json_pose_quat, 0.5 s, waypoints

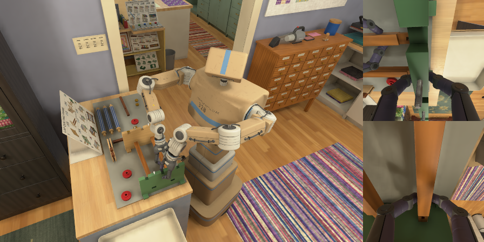R 427 -31 61, 11 37 -92, -95 31 1, 17, tips 0 -16 145, 0 18 146. L 508 53 132, 29 -14 -95, 31 95 -4, 11, tips 0 13 145, 0 -14 146. Base. Camera 882 558 1116, -51 -52 -69, -73 68 3
{"right": {"position": [0.427, -0.031, 0.061], "rotation": [0.155, -0.575, 0.794, 0.120], "gripper": 0.017, "thumb": [0.000, -0.016, 0.145], "index": [0.000, 0.018, 0.146]}, "left": {"position": [0.508, 0.053, 0.132], "rotation": [0.157, 0.151, 0.975, -0.047], "gripper": 0.011, "thumb": [0.000, 0.013, 0.145], "index": [0.000, -0.014, 0.146]}, "base": [0.000, 0.000, 0.000]}

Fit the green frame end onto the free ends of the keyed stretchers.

{"right": {"gripper": 0.002, "thumb": [0.000, 0.003, 0.137], "index": [0.000, -0.011, 0.132]}, "left": {"position": [0.506, 0.050, 0.133], "rotation": [0.159, 0.147, 0.975, -0.052], "gripper": 0.000, "thumb": [0.000, -0.014, 0.129], "index": [0.000, 0.027, 0.118]}}
